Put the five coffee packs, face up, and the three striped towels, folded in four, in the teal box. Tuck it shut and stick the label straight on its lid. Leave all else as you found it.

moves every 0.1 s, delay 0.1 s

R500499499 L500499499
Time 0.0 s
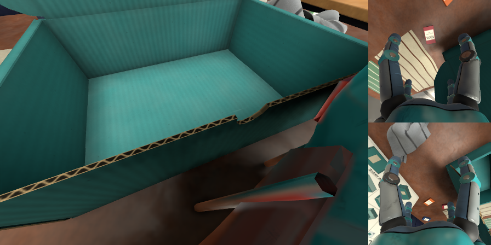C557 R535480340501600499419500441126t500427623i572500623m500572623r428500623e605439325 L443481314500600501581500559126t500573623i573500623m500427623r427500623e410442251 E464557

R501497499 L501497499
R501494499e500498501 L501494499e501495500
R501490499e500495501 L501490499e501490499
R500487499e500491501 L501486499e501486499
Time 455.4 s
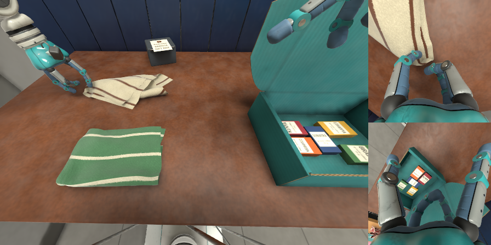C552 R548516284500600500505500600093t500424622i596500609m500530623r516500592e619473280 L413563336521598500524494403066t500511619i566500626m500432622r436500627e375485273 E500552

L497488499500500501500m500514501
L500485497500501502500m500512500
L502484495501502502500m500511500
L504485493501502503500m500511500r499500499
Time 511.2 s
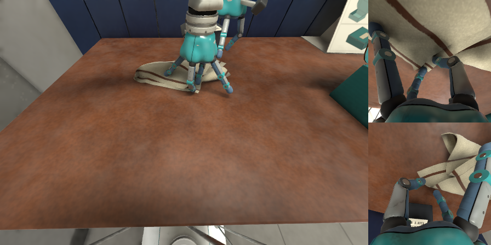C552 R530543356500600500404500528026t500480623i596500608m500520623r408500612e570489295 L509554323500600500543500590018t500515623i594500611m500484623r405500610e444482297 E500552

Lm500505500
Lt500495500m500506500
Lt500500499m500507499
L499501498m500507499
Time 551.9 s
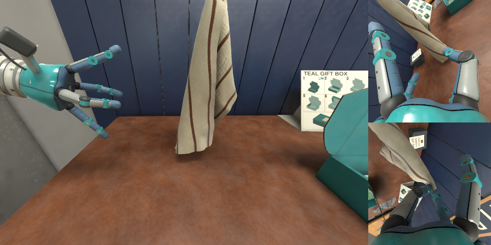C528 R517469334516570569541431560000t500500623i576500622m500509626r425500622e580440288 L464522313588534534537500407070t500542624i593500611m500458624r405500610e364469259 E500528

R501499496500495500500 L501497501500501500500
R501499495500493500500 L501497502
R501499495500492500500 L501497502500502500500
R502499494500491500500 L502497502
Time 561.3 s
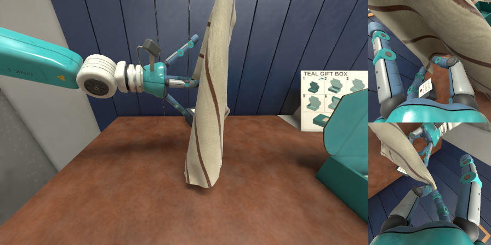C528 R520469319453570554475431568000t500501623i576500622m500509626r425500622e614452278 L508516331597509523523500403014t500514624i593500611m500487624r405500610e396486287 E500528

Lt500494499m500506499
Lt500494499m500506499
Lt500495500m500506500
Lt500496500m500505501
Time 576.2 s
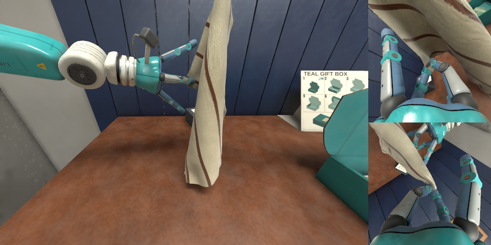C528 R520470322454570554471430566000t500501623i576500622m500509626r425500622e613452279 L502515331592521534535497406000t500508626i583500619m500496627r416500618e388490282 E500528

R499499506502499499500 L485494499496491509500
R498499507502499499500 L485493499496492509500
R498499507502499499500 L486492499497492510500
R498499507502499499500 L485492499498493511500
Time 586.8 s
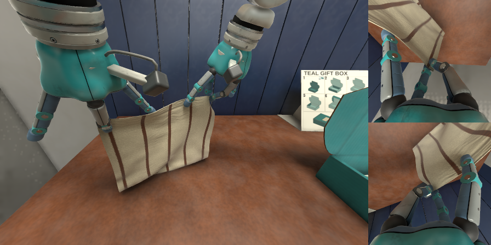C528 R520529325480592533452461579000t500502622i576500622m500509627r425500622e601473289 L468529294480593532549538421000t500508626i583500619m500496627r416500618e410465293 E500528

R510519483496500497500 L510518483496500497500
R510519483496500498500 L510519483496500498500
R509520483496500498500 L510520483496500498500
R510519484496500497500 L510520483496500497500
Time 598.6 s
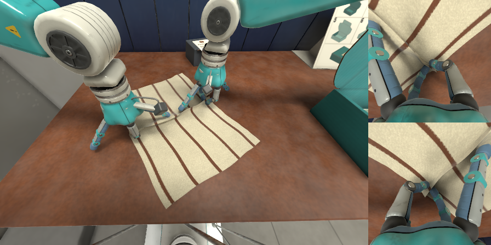C552 R518572324500600501449499586003t500492622i594500610m500508623r407500611e579491294 L469570294500600500552500414002t500506623i596500608m500491623r404500608e401489290 E500552

Rt500503501m500496501 Lt500498500m500505500
Rt500504500m500495500 Lt500498499m500502499
Rt500503498m500493498r497500497 Lt500491495i499500501m500512494r502500502
Rt500510494i500500499m500485491r499500499 L499502499t500485491i497500503m500519488r505500504
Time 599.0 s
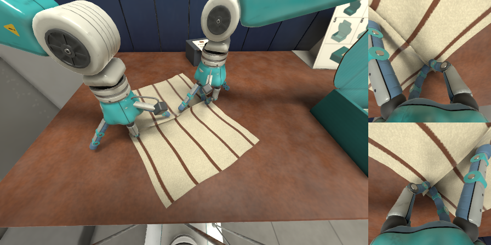C552 R518571324500600501449499586001t500492624i594500610m500506624r407500611e579490294 L469570294500600500552500414001t500506624i596500608m500492624r404500609e401489290 E500552

R501502499t500517490i498500502m500477484r501500501 Lt500481488i495500504m500525483
Rt500519489i495500504m500476482r504500503 Li495500504r505500504
Ri495500504r505500504 L500501499i495500504r505500504
Ri495500504r505500504 Li495500504r505500504
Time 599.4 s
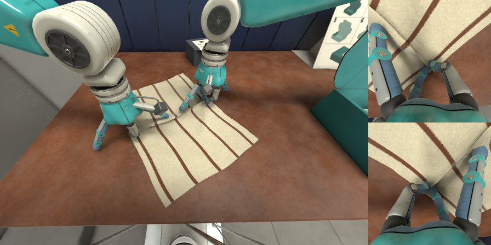C552 R518571324500600501449499586000t500493624i589500614m500506624r411500614e579490294 L469570294500600500552500414000t500505624i591500613m500492623r410500613e401489290 E500552

Rr505500503 Li494500504r506500504
Ri497500502r503500502 Li494500504r506500504
Rr502500501 Li494500504r506500504
Rr504500502 L499502499i494500503r505500503
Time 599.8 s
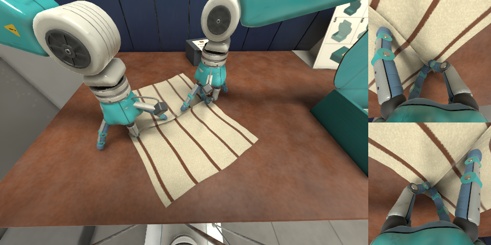C552 R518571324500600501449499586000t500493624i585500617m500506624r415500617e579490294 L469570294500600500552500414000t500505624i584500617m500492623r417500618e401489290 E500552

Ri498500501 Li494500503
Rr504500502 Li494500503
Ri498500501r504500502 Li495500502r501500501
Ri497500502r504500502 L500501499r501500501
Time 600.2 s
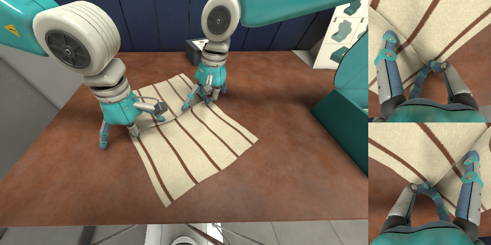C552 R518571324500600501449499586000t500493624i583500619m500506624r420500620e579490294 L469570294500600500552500414000t500505624i577500621m500492623r420500620e401489290 E500552

Li498500501r501500500
Rr503500501 Lr497500498
Ri500500499 Lr498500498
Ri501500499 L499502499r501500500
Ri500500499
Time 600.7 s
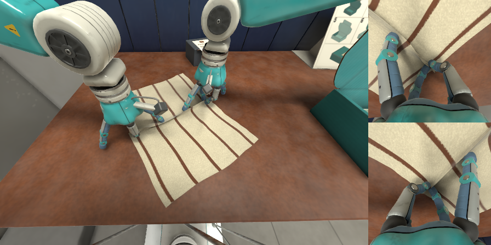C552 R518571324500600501449499586000t500493624i580500620m500506624r424500622e579490294 L469570294500600500552500414000t500505624i575500622m500492623r419500619e401489290 E500552

Ri497500502 Lr504500502
Ri496500502 Lr504500502
Ri496500502
Ri498500501
Ri498500500
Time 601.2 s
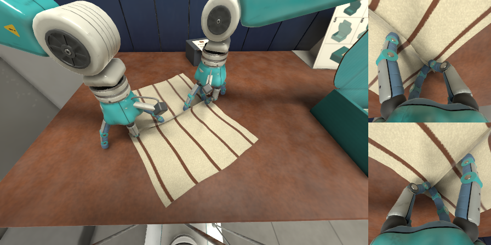C552 R518571324500600501449499586000t500493624i575500622m500506624r424500622e579490294 L469570294500600500552500414000t500505624i575500622m500492623r424500622e401489290 E500552

hold
R501500499i499500500 L500499499
R501495499 L499494499
R500488499 L500487500
R500481499499500500500 L500481500
R500476499 L500476500
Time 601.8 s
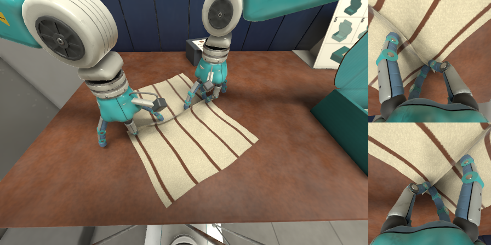C552 R518567324500600500449500586000t500493624i576500621m500506624r424500622e580488294 L469565294500600500552500414000t500505624i575500622m500492623r424500622e401486290 E500552

R500472500500499500500 L500473499
R499470500 L499471499500499501500
R498470502501498500500 L499470500501498501500
R495472504501496501500 L499472500502497501500
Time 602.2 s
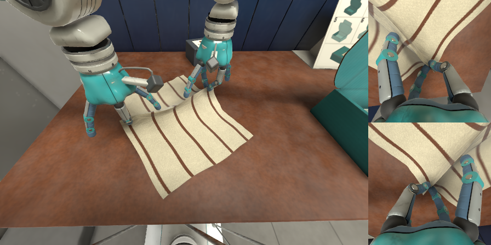C552 R518555325500600500447499585000t500493624i576500621m500506624r424500622e582482296 L468553294499600500553501415000t500505624i575500622m500492623r424500622e399479291 E500552

R493473507502495501500 L498473501502496502500
R491474510503495501500e495484503 L497474501502495502500
R490475511503494502500e494485503 L497475501503494502500
R488476511503494503500e493488503 L496477501503493503500
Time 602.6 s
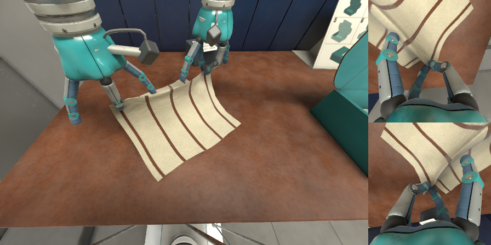C552 R514544329497600504441495580000t500493624i576500622m500506624r424500622e581475297 L467543295497600504559505420000t500505624i575500622m500492623r424500622e398472292 E500552

R487477512503494503500 L496477501503493503500
R486477512503493502500 L495477501503494502500
R485478511503493502500 L494478501503494502500
R483478511504494503500 L493479502503494503500
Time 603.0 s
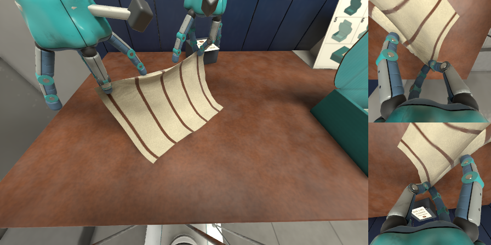C552 R508534335493599508433489574000t500493624i576500622m500506624r424500622e576471298 L465533296493599508567511426000t500505624i575500622m500492623r424500622e397466292 E500552

R482480510503495503500 L491480503503494503500
R481481510503494502500 L489482502502494503500
R480482510503494502500 L487483501502494502500
R478483510503494503500 L487484502502495502500
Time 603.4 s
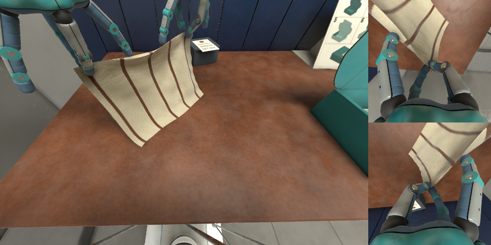C552 R499526340488599511427484567000t500493624i576500622m500505623r424500622e569468299 L460525297488599511573516433000t500505624i575500622m500492623r424500622e395460291 E500552

R477485510502495503500t500518488 L486485503502495503500
R478486509502495502500 L487487502502495503500
R481488507502496502500 L488489501502495502500
R485491505502497502500 L490491501502496501500
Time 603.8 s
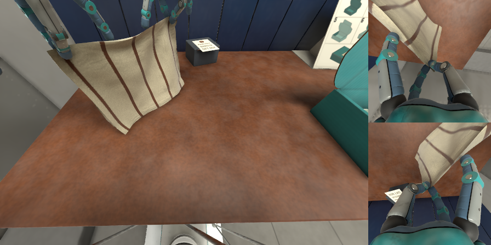C552 R490521344483598512423479561000t500493624i576500622m500505623r424500622e560466298 L454520299483598513577521440000t500505624i575500622m500492623r424500622e391456288 E500552

R489494504502497501500 L493493501501498501500
R493496502 L496496500500499501500
hold
L499499499
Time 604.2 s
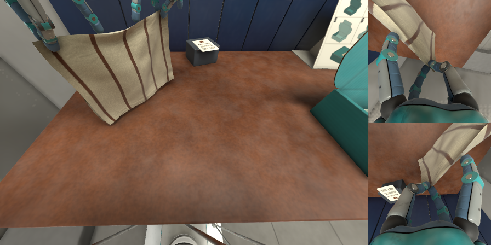C552 R487520346482597513422478558000t500492624i576500622m500504623r424500622e556465298 L452518299482598513578522442000t500505624i575500622m500492623r424500622e390455287 E500552

hold
hold
hold
Rm500477484
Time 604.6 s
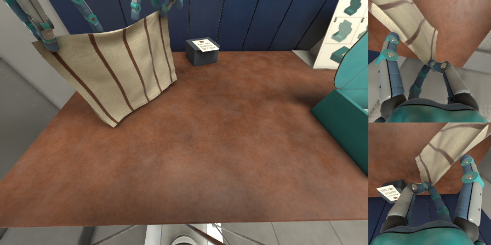C552 R487520346482597514422478558000t500492624i576500622m500504623r424500622e556465298 L452518299482598513578522442000t500505624i575500622m500492623r424500622e390455287 E500552

hold
hold
hold
hold
hold
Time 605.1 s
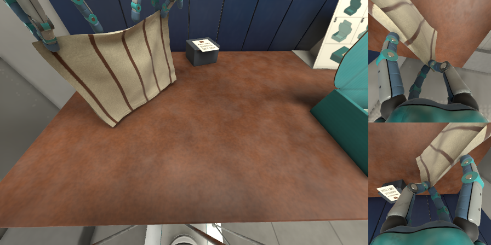C552 R487520346482597514422478558000t500492624i576500622m500504623r424500622e556465298 L452518299482598513578522442000t500505624i575500622m500492623r424500622e390455287 E500552

hold
hold
hold
hold
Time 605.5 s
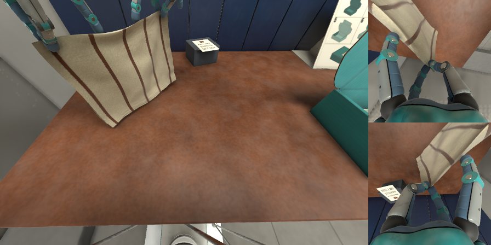C552 R487520346482597514422478558000t500492624i576500622m500504623r424500622e556465298 L452518299482598513578522442000t500505624i575500622m500492623r424500622e390455287 E500552

hold
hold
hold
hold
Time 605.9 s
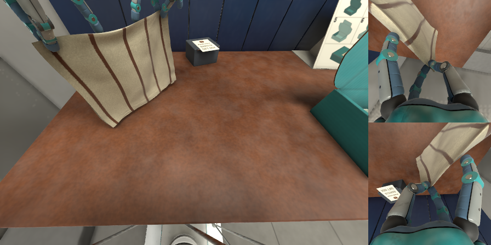C552 R487520346482597514422478558000t500492624i576500622m500504623r424500622e556465298 L452518299482598513578522442000t500505624i575500622m500492623r424500622e390455287 E500552

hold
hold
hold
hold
